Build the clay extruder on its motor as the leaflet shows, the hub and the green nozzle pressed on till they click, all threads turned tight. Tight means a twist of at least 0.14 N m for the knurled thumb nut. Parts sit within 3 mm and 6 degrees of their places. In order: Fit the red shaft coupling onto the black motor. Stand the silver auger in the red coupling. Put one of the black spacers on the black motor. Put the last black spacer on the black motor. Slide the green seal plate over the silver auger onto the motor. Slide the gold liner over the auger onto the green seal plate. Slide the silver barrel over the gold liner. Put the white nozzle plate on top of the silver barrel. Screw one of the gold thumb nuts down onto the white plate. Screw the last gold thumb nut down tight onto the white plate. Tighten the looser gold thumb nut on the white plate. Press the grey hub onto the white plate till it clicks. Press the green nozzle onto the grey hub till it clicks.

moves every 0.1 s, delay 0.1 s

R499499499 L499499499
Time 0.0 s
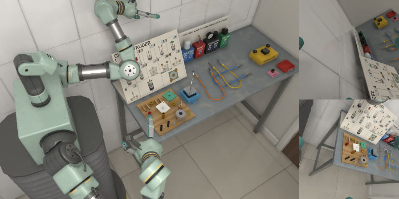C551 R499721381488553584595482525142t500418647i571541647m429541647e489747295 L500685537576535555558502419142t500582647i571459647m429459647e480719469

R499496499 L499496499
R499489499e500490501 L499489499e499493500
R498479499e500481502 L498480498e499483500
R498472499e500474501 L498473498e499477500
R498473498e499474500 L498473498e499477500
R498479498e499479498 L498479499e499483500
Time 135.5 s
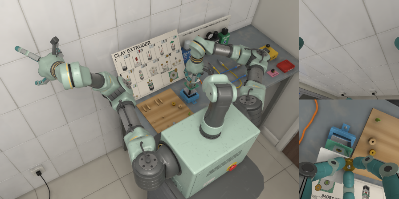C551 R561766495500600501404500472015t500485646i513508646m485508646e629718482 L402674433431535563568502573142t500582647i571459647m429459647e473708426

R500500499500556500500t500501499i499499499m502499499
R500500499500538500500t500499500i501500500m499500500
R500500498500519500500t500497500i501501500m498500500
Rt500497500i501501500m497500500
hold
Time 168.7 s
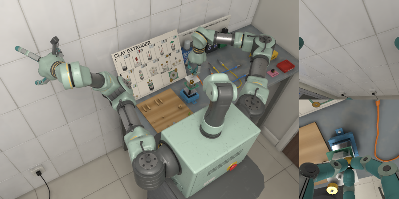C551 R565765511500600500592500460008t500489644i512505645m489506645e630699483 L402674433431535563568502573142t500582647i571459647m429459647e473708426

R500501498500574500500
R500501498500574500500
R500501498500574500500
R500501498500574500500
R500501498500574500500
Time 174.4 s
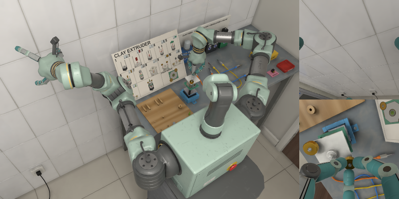C551 R565765511500600500536500593010t500488646i512507646m488506647e629694483 L403674433431535563568502573142t500582647i571459647m429459647e473708426

Rt500506498i490495496m511495495
Rt500507497i489494495m512494494
Rt500508496i488494493m513494493
Ri487493493m514493492
Rt500509495i486492492m515492491
R500500498500503500500t500510494i485492491m516492490
R501504498500523500500t500511494i484491490m517491489
R501509497500545500500
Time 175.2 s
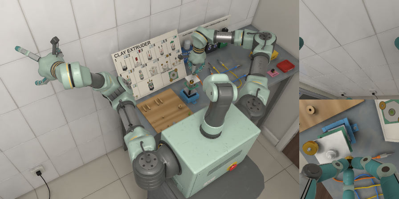C551 R565765511500600500538500593007t500490646i511506647m489506647e629694483 L402674433431535563568502573142t500582647i571459647m429459647e473708426

R502512497500562500500e500511501
R502514497500567500500e500512501
R502515498499568500500e498513502
R502514498498568500500e498515502
R502514498498569500500e498515502
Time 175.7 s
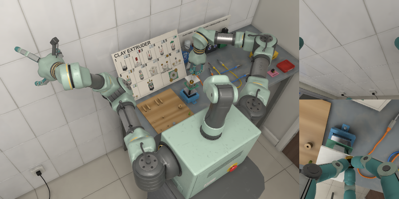C551 R565765511499600502596501526007t500491646i513505646m491507646e630697482 L402674432431535563568502573142t500582647i571459647m429459647e473708426

R502514498498569499500e499513501
R503514498498569499500
R503514498498569500500
R503514498498569500500
R503514498498569500500
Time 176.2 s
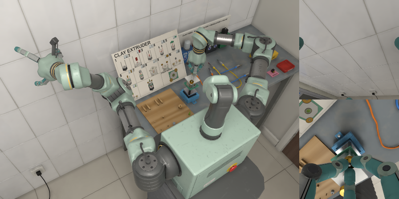C551 R565765511499600502572502430007t500490646i513504646m491506646e630700482 L402674432431535563568502573142t500582647i571459647m429459647e473708426

R503514498498569499500
R503514498498569499500
R504514497498569500500
R504514497498567500500
R504514497498557500500
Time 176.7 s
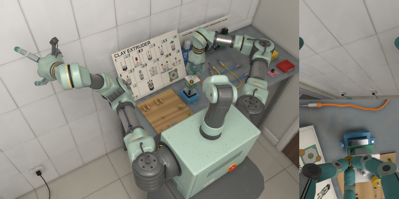C551 R565765511499600502476501403007t500490646i513504646m491506646e630704483 L402674433431535563568502573142t500582647i571459647m429459647e473708426

R504514497498545500500
R503514497499537500500
R503514496499534499500
R503514496498534499500
R503514496498534500500
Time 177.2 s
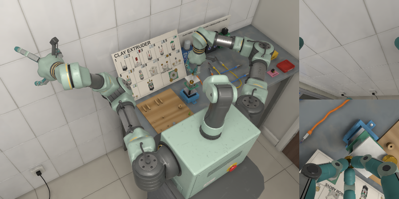C551 R565765511500600502422501437007t500490646i513504646m491506646e630707482 L402674432431535563568502573142t500582647i571459647m429459647e473708426

R503514496498534500500
R503514496498533500500
R503514496498533500500
R503514496499532500500e499507500
R503514496499523499500e499505500
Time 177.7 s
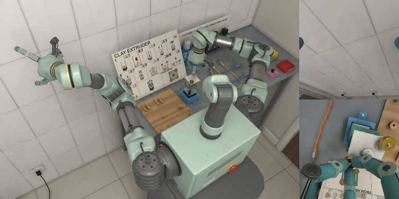C551 R565765511499600501402499482007t500490646i513504646m491506646e630709482 L402674433431535563568502573142t500582647i571459647m429459647e473708426

Re499506500
hold
hold
hold
R502514496498512499500
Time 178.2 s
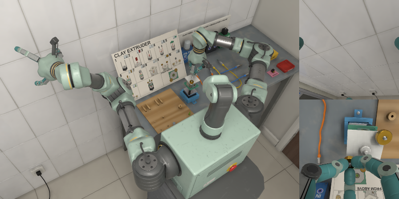C551 R565765511499600502400499496007t500490646i513504646m491507646e630709482 L402674433431535563568502573142t500582647i571459647m429459647e473708426

R502514496498523500500
R502514496499532500500
R502514496499533499500
R502514495499534499500
R502514496498534499500
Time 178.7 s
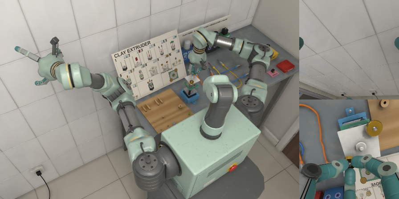C551 R565765511499600501405499531007t500490645i513504646m491507646e630711482 L402674433431535563568502573142t500582647i571459647m429459647e473708426

R502514496499534500500
R502514496499533499500
R501514496499532499500
R501513496498530499500e494529498
R501514496498523499500e494533497
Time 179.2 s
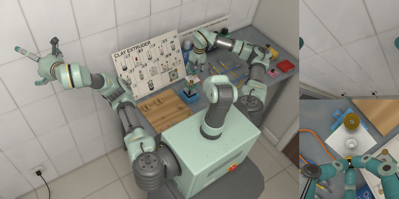C551 R566765511499600502431498572007t500491645i514504646m491507646e630713482 L402674433431535563568502573142t500582647i571459647m429459647e473708426

R501514496499514499500e494526498
Re496514499
hold
R500499500500500500500
hold
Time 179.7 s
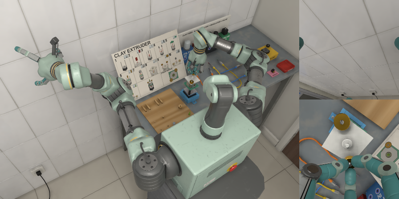C551 R566765511499600502443498582007t500491645i514504646m491508646e629720481 L402674433431535563568502573142t500582647i571459647m429459647e473708426

hold
hold
hold
hold
R500500499
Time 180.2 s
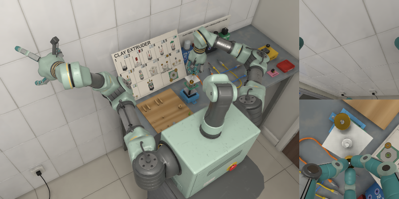C551 R566765511499600501442498582007t500490646i514504646m491507646e629720481 L402674433431535563568502573142t500582647i571459647m429459647e473708426

hold
R499502498t500505496i487497494m508493494
R498503498t500496499i497502498m498499498
R498501498t500490500i503506500m492503500
R499496498t500489502i505507501m491504501
R499487497500500500500t500489503i506507502m491504502
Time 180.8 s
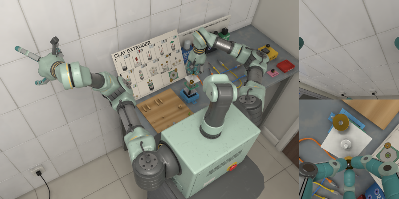C551 R565765511499600501443498582018t500482646i515508646m486509646e629720481 L402674433431535563568502573142t500582647i571459647m429459647e473708426

R499479496500494500500t500496501i503503501m496502501
R499478495501476499500t500500501i501501500m499500500
R499482494501457499500t500502500
R498486494501445499500
R498488494500441499500
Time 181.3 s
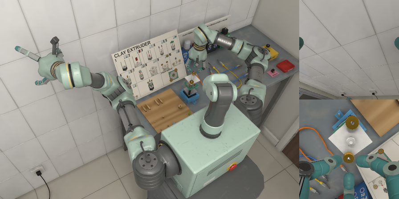C551 R565759510499600502419498559025t500479647i518511646m482510646e629715482 L402674433431535563568502573142t500582647i571459647m429459647e473708426

R498489494500440499500
R498490494500439499500
R498491493500439499500
R498491493500439499500
R498491493501440499500
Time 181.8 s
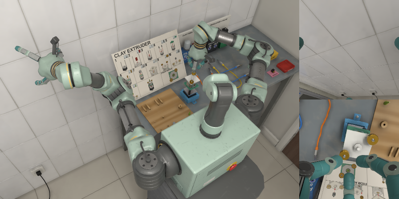C551 R564754508499600501408500462025t500480647i518511646m482510646e630707483 L402674433431535563568502573142t500582647i571459647m429459647e473708426

R498491493501440499500
R498492493500440499500
R498493493500439499500
R498493494500439499500
R498493493500439499500
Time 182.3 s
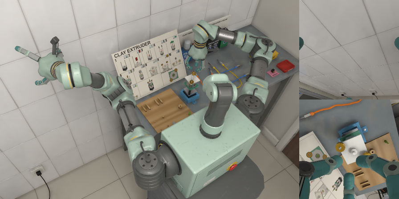C551 R564752505499600501466501406025t500480647i518511646m482510646e630702482 L402674433431535563568502573142t500582647i571459647m429459647e473708426

R498492493500440499500
R498492493500440499500
R498493493500440499500
R498493493500439500500
R497493492500439500500
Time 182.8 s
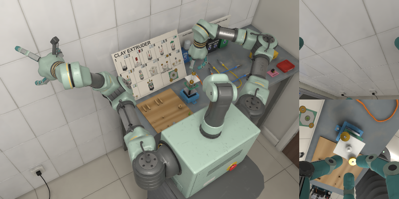C551 R563749503500600501563501422025t500480647i518511646m482510646e630696482 L402674433431535563568502573142t500582647i571459647m429459647e473708426

R498493492500439500500
R497494492500440499500
R497494492500440499500
R497495491500440499500
R497496490500439499500
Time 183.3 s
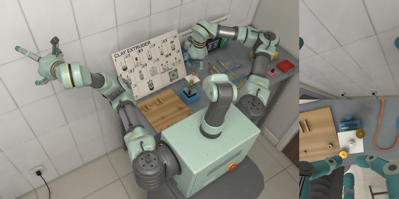C551 R562747500500600501600500494025t500480647i518511646m482510646e630692482 L402674433431535563568502573142t500582647i571459647m429459647e473708426

R497498490500439500500
R497501490500439499500
R497504491500440500500
R497507492500442499500
R498512493499449499500
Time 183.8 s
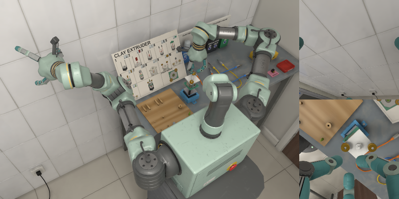C551 R561748496500600501557499582025t500480647i518511646m482510646e630689481 L402674433431535563568502573142t500582647i571459647m429459647e473708426

R498518495500459499500
R499531495500476500500
R499539497500489500500
R500539498
R500529498t500506499i496497500m504498500
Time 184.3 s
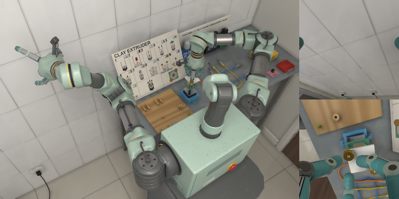C551 R561760495501600501523499597025t500480647i518511646m482510646e629693482 L402674433431535563568502573142t500582647i571459647m429459647e473708426

R500516498
Rt500505500m504498500
R500500499t500499500i496498500m504498500
Rt500502499i496498498m503498498
Rt500507497i491494495m509495495
